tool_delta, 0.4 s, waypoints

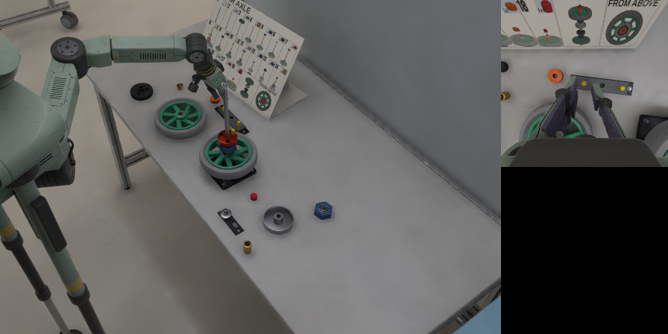R -103 1242 1427, 26 94 23, 67 0 -75, 24. Base. Camera 1334, 0 75 66, 100 0 0

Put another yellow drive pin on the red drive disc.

R480499550500500500500 B500500500
